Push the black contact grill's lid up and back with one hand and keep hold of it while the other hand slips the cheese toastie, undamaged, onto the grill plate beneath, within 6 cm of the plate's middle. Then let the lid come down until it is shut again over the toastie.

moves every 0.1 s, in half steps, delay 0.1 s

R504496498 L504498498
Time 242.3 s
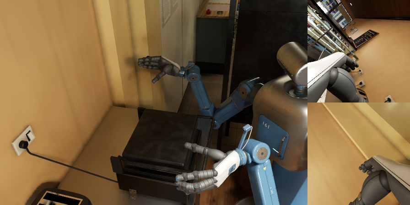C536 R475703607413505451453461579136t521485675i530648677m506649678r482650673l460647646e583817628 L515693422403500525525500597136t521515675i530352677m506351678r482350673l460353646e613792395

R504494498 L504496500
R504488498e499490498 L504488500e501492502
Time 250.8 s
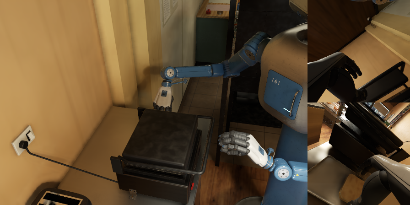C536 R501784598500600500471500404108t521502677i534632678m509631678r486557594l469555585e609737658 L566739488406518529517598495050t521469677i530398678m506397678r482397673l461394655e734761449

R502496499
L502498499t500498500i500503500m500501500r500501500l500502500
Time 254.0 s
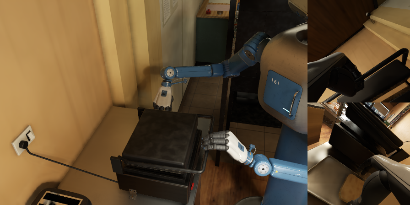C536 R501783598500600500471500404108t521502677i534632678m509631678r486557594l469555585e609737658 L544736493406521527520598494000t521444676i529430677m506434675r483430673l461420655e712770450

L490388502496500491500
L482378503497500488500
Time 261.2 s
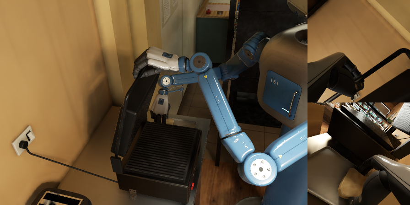C536 R496798598500600500472500404081t521514677i534616678m509617678r486558592l470556583e606740654 L474651514429568520565574481000t521443676i529430677m506434675r482430673l461420655e578698416

Rr500501498l501501498
hold
Rr500500498l500500498
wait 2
R504492500493500503500
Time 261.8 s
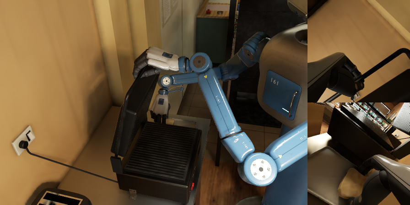C536 R496798598500600500472500404081t521514677i534616678m509617678r486557591l470556582e606740654 L474651514429568520565574481000t521443676i529430677m506434675r482430673l461420655e578698416

R506488504485500504500
R508482508475500507500
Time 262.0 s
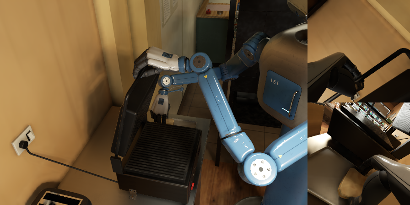C536 R496797598498600497472497404081t521514677i534616678m509616678r486557591l470556582e609741653 L474651514429568521565574481000t521443676i529430677m506434675r482430673l461420655e578698416

R507478512465500510500
R509474516455500513500
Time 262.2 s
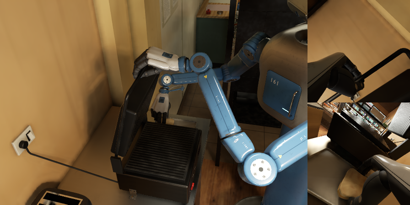C536 R496796598496599487472486405081t521514677i534616678m509616678r486557591l470556582e612743651 L474651514429568521565574481000t521443676i529430677m506434675r482430673l461420655e578698416

R510474519452500514500
R509470520449500513500
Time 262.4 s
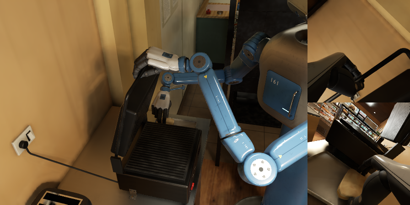C536 R496793599490595470474469409081t521514677i534616678m509616678r486557591l470556582e616747647 L474651514429568521565574481000t521443676i529430677m506434675r482430673l461420655e578698416

R509468520449500513500
R508464518449500513500
